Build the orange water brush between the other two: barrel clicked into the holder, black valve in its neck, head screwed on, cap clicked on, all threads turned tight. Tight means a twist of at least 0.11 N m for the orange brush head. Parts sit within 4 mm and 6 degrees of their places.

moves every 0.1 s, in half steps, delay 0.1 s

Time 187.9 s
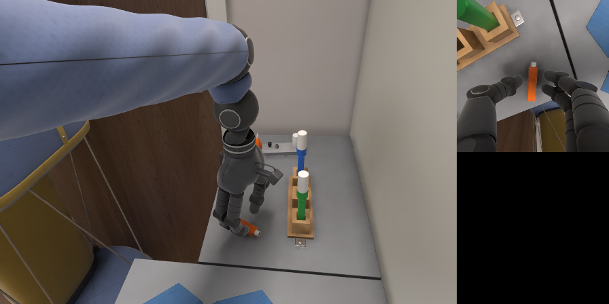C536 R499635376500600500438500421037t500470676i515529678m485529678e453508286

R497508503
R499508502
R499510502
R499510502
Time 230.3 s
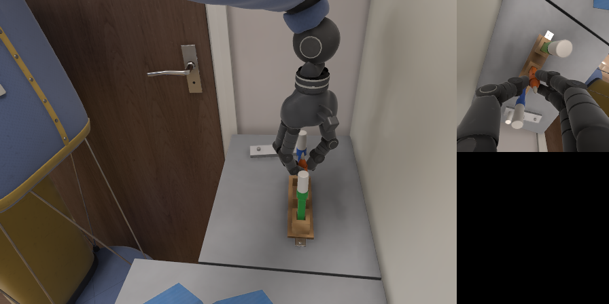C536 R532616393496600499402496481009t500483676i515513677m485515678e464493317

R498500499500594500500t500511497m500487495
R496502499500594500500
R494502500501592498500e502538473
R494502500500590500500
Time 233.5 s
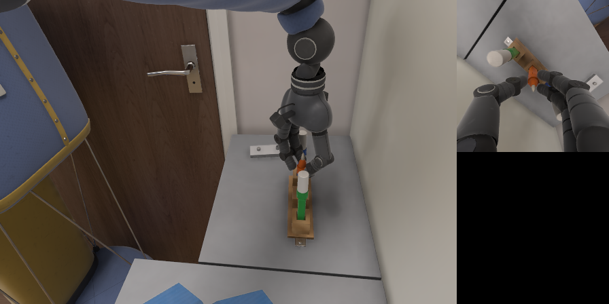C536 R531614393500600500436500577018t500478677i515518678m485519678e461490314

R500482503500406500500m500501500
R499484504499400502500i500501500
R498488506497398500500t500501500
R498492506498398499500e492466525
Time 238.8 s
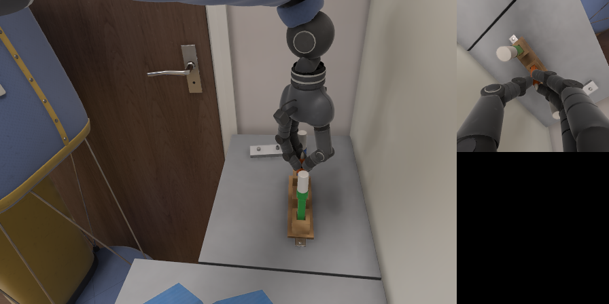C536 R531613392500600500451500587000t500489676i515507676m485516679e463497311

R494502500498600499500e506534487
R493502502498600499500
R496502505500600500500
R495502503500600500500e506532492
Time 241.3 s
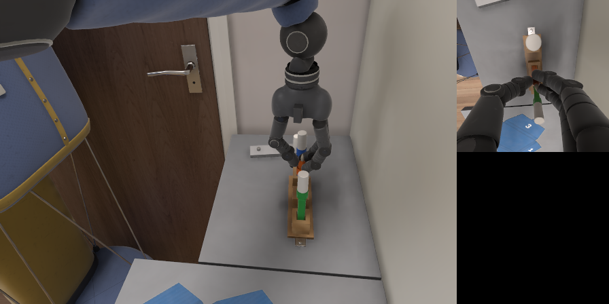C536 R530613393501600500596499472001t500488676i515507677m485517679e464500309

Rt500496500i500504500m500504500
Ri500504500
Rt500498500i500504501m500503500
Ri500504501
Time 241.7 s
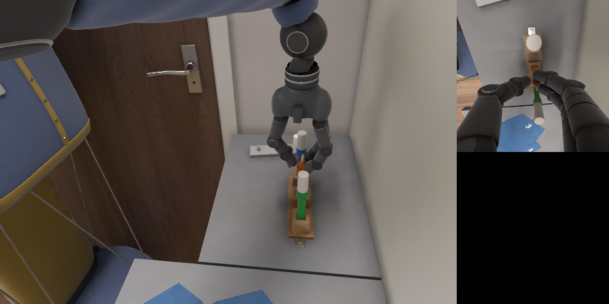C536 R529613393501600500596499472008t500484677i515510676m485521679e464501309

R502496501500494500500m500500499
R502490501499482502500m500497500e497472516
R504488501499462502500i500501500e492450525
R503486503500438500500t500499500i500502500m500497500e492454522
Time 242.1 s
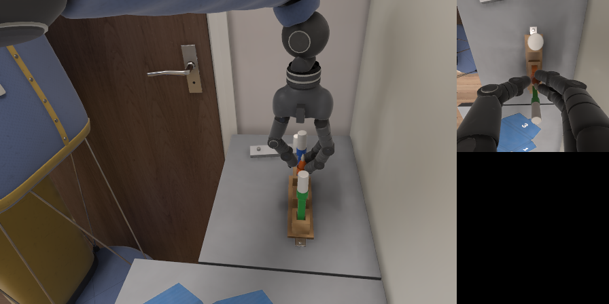C536 R530612393500600500599500486009t500484676i515512677m485520679e463495312

R502490501500420500500i500503501m500497500e492468512
R500494500500406500500t500498500e494472513
R500498500500402500500t500499500i500502501
R499498502500404500500
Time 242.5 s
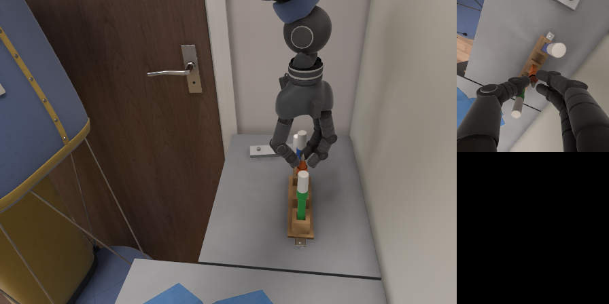C536 R530611393500600500588500548011t500483676i515515678m485517679e461488315

R500496503500408500500i500501500
R499496502497408500500
R499498502497404500500
R502496501500398500500
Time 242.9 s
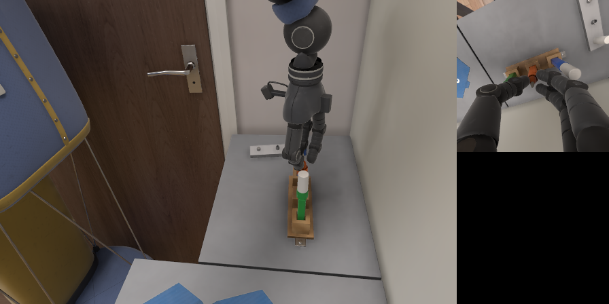C536 R530611393500600499545500589011t500483676i515516678m485517679e460484317

R502496501500396500500e493470523
R500498503500396500500
R500496506497396500500e493466533
R502498504497396500500e493466536
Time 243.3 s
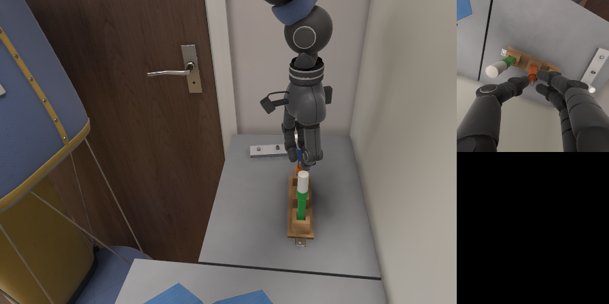C536 R531611392500600500463500593011t500483676i515516678m485517679e458475323

R502496504500396500500
R500496503500394500500e490466536
R499496504500392500500
R500496506498390499500e490466546
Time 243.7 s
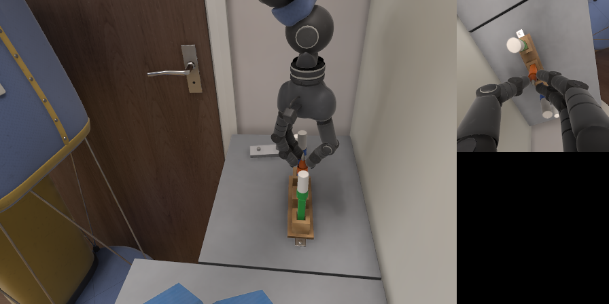C536 R531611393500600500413500549011t500483676i515516678m485517679e456469328

R499498504499390502500
R499496504497392500500
R499496504500392500500e490470546
R497498503500392500500
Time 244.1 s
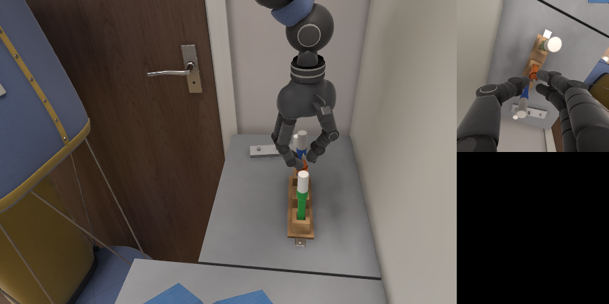C536 R531611393500600500407500463011t500483676i515516678m485517679e452459341

R497496503498390499500
R496498505498388499500e490476555
R499496504499390502500
R497498503499396502500e495490540
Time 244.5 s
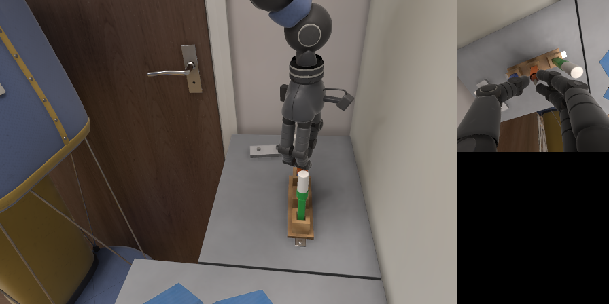C536 R531611393500600500463500407011t500483676i515516678m485517679e449452352

R497498503500400500500e498498514
R497498500500400500500e503504500
R497496500497400500500e505506497
R496498502497402500500e505506497
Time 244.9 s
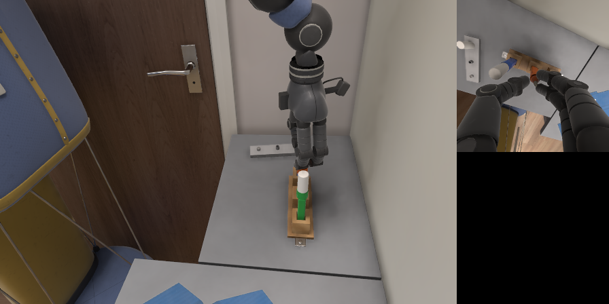C536 R531611393500600500535500406011t500483676i515516678m485517679e448451354

R495498503499402502500e504506498
R496498502500412500500e504506498
R499498502500428500500e505506497
R499502502500454500500e511512493
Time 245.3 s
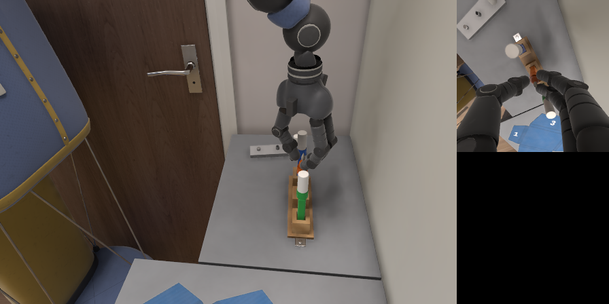C536 R530611393500600500584500445011t500483676i515516678m485517679e448451354

R497510503500480500500e514520486
R495510503e513520488
R497504503e511514493
Rm500499499e508508499
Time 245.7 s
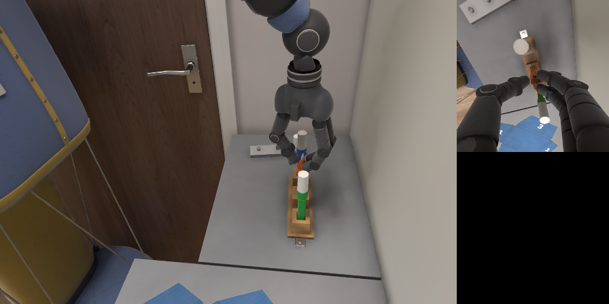C536 R530613393500600500588500453011t500483676i515516678m485517679e449453352

hold
R497498503
Rt500505500i500495500e507510495
R497498503e509514489
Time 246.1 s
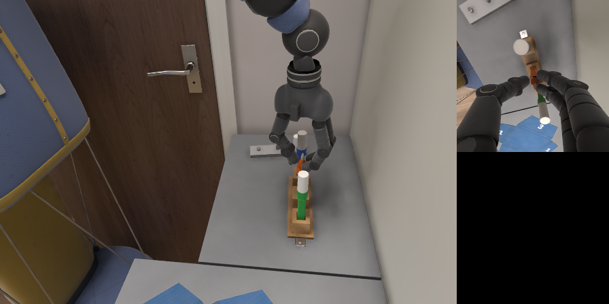C536 R530613393500600500588500453010t500483676i515515678m485517678e449453351

R497498503499500502500t500505500m500500501e509514489
Rt500499500i500495500e507510495
R499498502498508499500i500495500e510516485
R499500504498522499500t500503499i500499500m500497499e515526463
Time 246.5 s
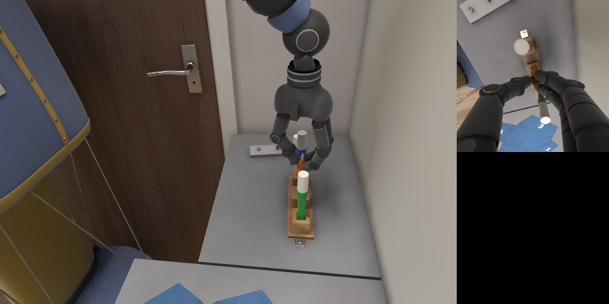C536 R530613393500600500588500452006t500486677i515510678m485517679e450454350

R499500504500544500500t500507498i500499499m500495498
R500500503500568500500
R500500503500586500500t500506498i500498499m500494498
R502500504501600498500i500498498m500493497
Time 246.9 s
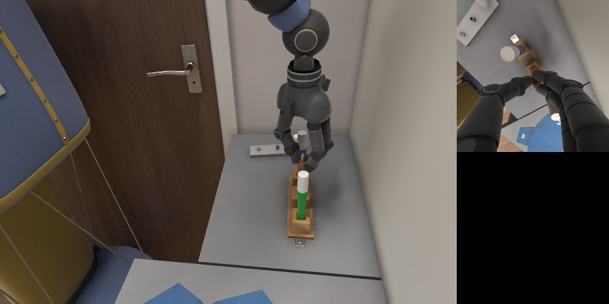C536 R530613394500600499564499423002t500488676i515508677m485517679e452459342

R502500504501606498500t500507497i500496498m500492497
R503500503501608498500m500491497
R503500503500608500500t500507497i500498499
R503500503500608500500i500499500
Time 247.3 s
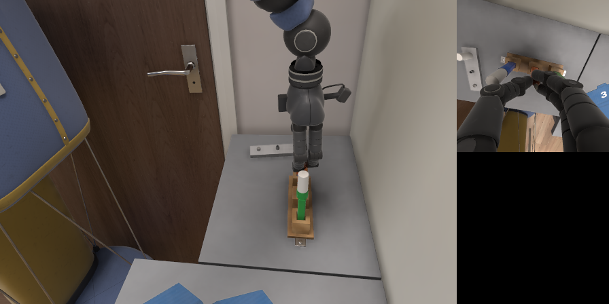C536 R531613394500600500482500402000t500489676i515506676m485517678e456469331

R502500501501608498500t500507497e517544467
R502500501501608498500
R500500500501608498500
R501500498500608500500
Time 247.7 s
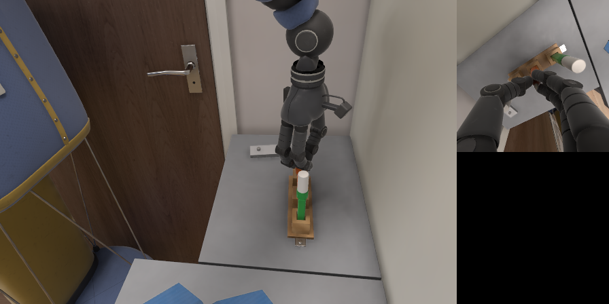C536 R532613394500600500424500436000t500489676i515506676m485517679e458475325

R500500500500608500500e514544475
R498500499500606500500
R498500499501604498500m500490496
R498500499500604497500e511542478
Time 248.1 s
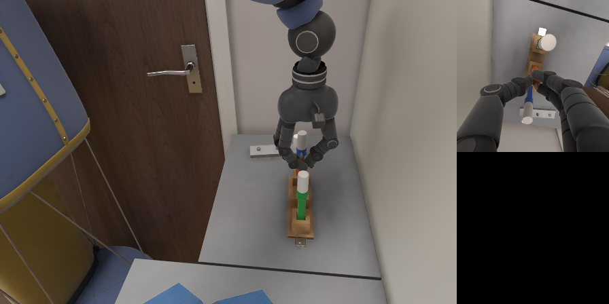C536 R532613393500600500402500517000t500489676i515506676m485517679e461486317

R496502499498604499500
R496502499500604500500
R496502499500604500500e509538484
R496500499500602500500
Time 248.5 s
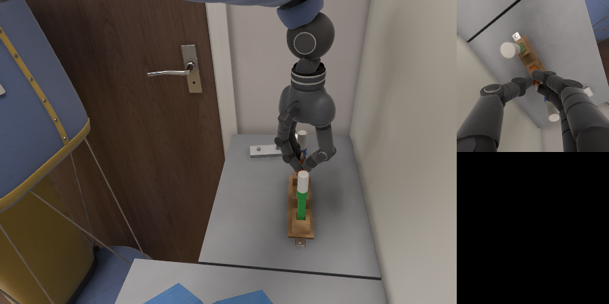C536 R532613392500600500433500575000t500489676i515506676m485517678e462492313

R493502502498600499500
R495502503498592499500
R496502502500568500500e507522498
R497502503500544500500
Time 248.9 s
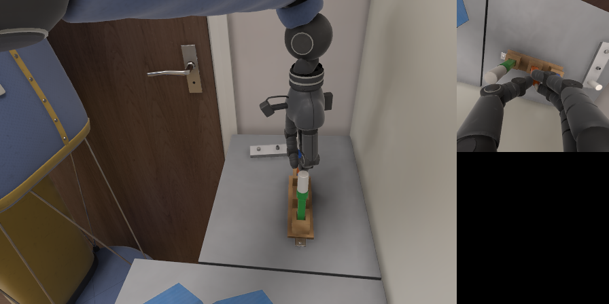C536 R531613392500600500501500600000t500489676i515506676m485517678e463500309

R497502503500534500500
R496500505500532500500
R497502503498532499500
R497502503498532499500
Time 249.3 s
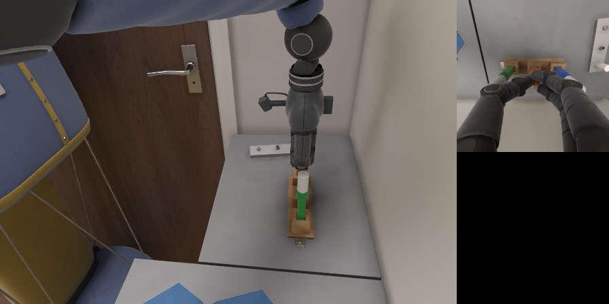C536 R531613392500600500522500597000t500489676i515506676m485517678e463501308

R496500505499544502500
R496502505500570500500
R495502506500588500500e507526498
R493502505500592500500e505524497
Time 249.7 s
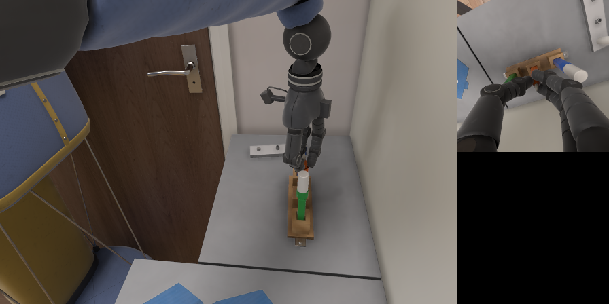C536 R530613392501600500566500575000t500489676i515506676m485517678e464506307

R495502506500590500500e505508504
R496500505500590500500e502494507
R498500506500594500500
R498502506500592500500e505512504
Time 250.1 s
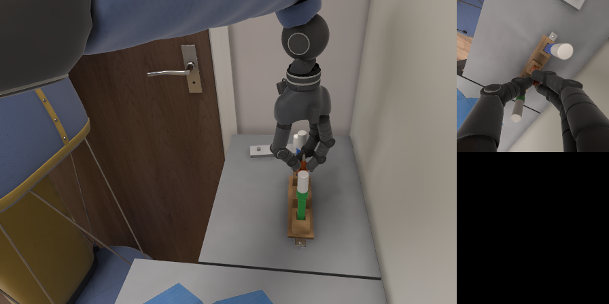C536 R530613393500600500598500517000t500489676i515506676m485517678e465507307

R498502506500578500500e499486510
R498500506500558500500e497468516
R499500504500530500500
R497500503500510500500
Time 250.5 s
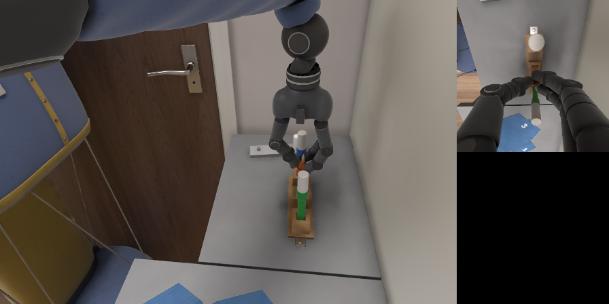C536 R530613393500600500597500474000t500489675i515506676m485517678e464502309

hold
hold
R499498502500500500500
hold
hold
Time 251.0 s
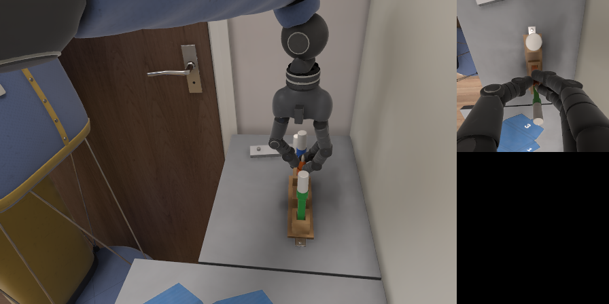C536 R530613393500600500596500473000t500489676i515506676m485517678e464502309

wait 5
Rt500506498i500501500
Rt500502499i500501500m500496499
Rt500499500m500501500
Rt500498500i500502500m500502500
Rt500497500i500503500m500503500
hold
Rm500502500
Ri500503501
R499496502i500503501m500499500
R500492503500488500500i500503501m500496500e498484509
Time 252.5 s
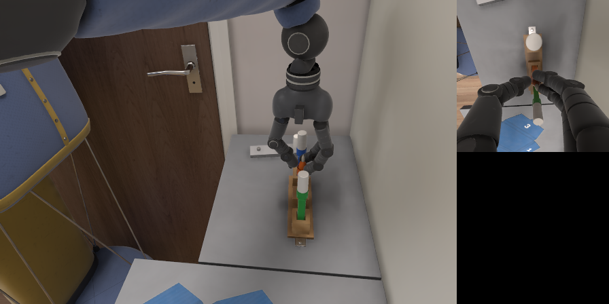C536 R530613393500600500596500473006t500486676i515508676m485521678e464502309

R503488503500472500500i500503501e493458518
R503486503500450500500e493454520
R502488501500428500500t500499500i500502500m500498500e493464515
R500494500500412500500t500498500i500503500e494472513
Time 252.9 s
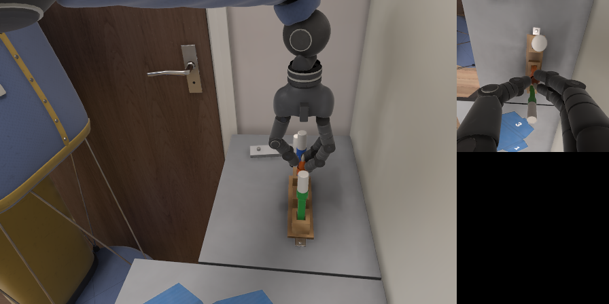C536 R530612393500600500600500493006t500486676i515511677m485517678e463495312

R500498500500402500500i500504501
R500496500499402502500t500498501
R499496502499406502500i500503501e494470519
R499498502500410500500e497480513
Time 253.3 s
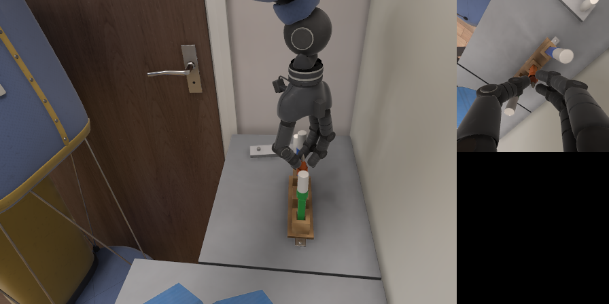C536 R530611393500600500577500564010t500483676i515515677m485516678e461487315

R500496503500406500500
R502498501500400500500
R502498501498396499500
R500498503498396499500e494470526
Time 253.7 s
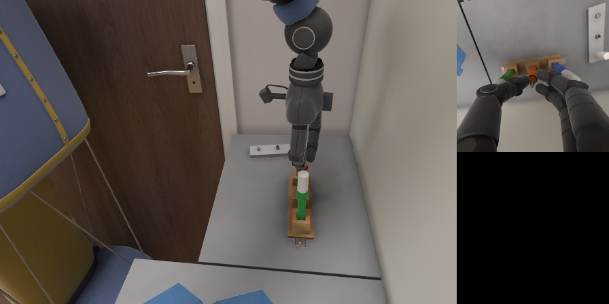C536 R531611392500600500517500599011t500483677i515516678m485516678e459482318

R499498504499396502500
R502496504499396502500e493466533
R502496504500396500500t500500499
R502496504500394500500e490464533
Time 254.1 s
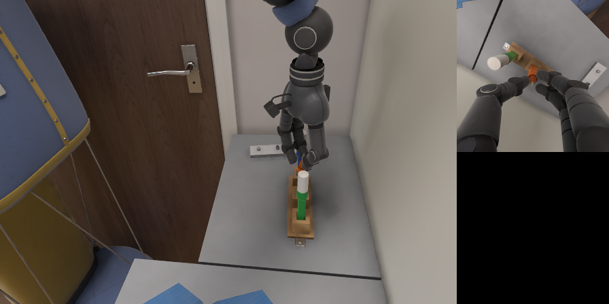C536 R531611393500600500444500583011t500483677i515516678m485516678e457474325

R500496503500392500500
R499496504498392499500
R499498504498392499500t500500501e491468542
R499498504499392502500
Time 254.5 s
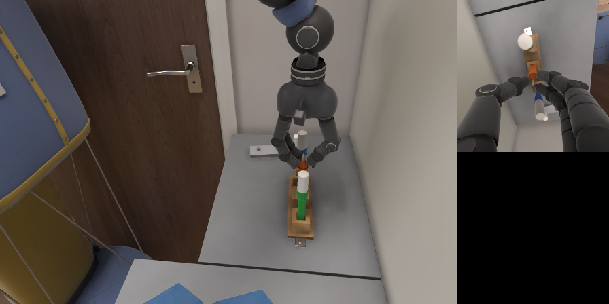C536 R531611393501600500402501519011t500483676i515516678m485516678e455466333

R499496504499390502500
R497496503500392500500e490470546
R497496503500392500500
R496496505498392499500
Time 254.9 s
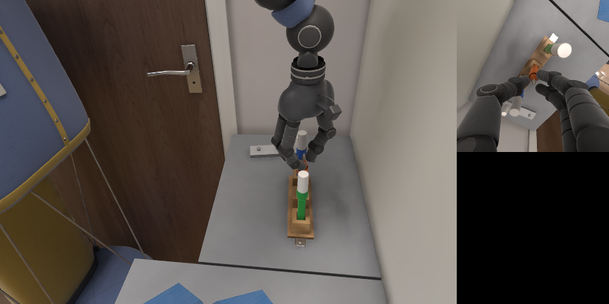C536 R531611393500600500412500452011t500482677i515516678m485516678e452460340

R498498506498392499500
R499496504500394500500e490478555
R497498503499398502500e493484549
R497496500499400502500e496492526
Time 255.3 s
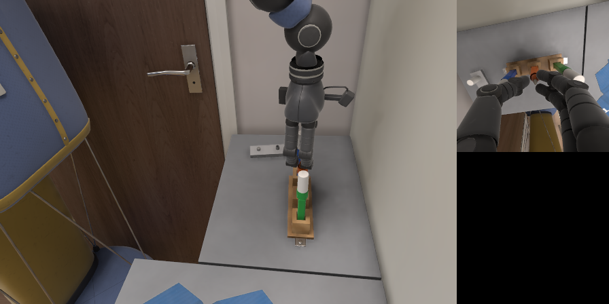C536 R531611393500600500481500402011t500483677i515516678m485516678e449452354

R497498500499402502500e502502504
R497498500500402500500e505506497
R496498502500400500500e505506497
R496498502497404500500e504506498
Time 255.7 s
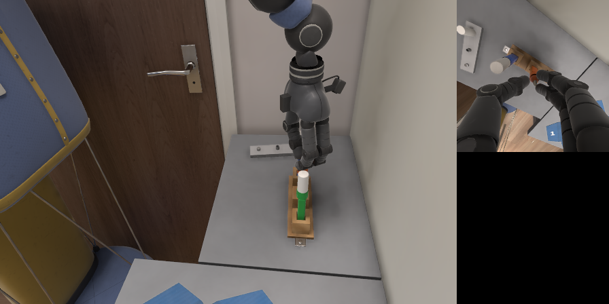C536 R531611393500600500551500414011t500483677i515516678m485516678e448452354

R497498503497418500500e506508500
R497500503500438500500e507508498
R497506503500464500500e511512491
R496510502e514520483
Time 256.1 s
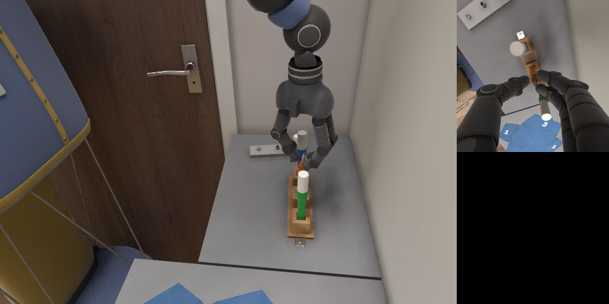C536 R530612393500600500588500453011t500483677i515516678m485516678e449452354

R497508503
hold
hold
hold
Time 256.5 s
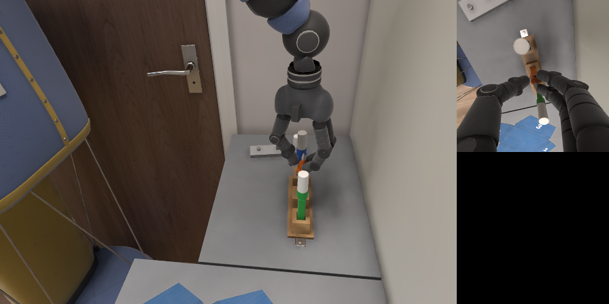C536 R530613393500600500589500455011t500483677i515516678m485516678e449454352

R497498503t500505500i500497501e508510491
R497498503t500506500i500496501e510514482
Rt500506500i500495500
R497498503500502500500i500494500
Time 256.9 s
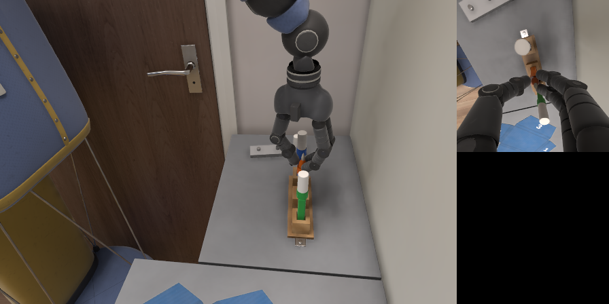C536 R530613393500600500589499455006t500487677i515513679m485517678e450454350

R497498503500514500500t500502499i500497499e512520476
R497500503500530500500t500504498i500497499m500496499e522536450
R500500503502554501500t500507496i500496497m500492497
R502500501500574500500t500508497i500496498
